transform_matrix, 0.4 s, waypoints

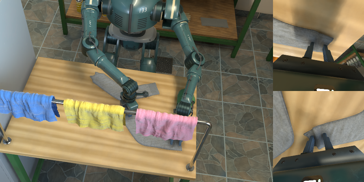R 539 58 814, 0 1 -100, 81 58 0, 30. L 681 316 817, 31 0 -95, 1 100 0, 31. Base. Camera 1476 117 2210, -61 -2 -79, -12 99 7
right matrix: -0.580 0.815 0.000 0.539 0.815 0.580 0.006 0.058 0.005 0.003 -1.000 0.814; gripper: 0.030
left matrix: -0.949 0.005 0.314 0.681 0.005 1.000 0.000 0.316 -0.314 0.002 -0.949 0.817; gripper: 0.031
base: 0.000 0.000 0.000

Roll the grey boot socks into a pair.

right matrix: -0.580 0.815 -0.007 0.543 0.815 0.580 -0.002 0.060 0.002 -0.007 -1.000 0.810; gripper: 0.021
left matrix: -0.949 0.005 0.316 0.681 0.006 1.000 0.000 0.311 -0.316 0.002 -0.949 0.812; gripper: 0.022
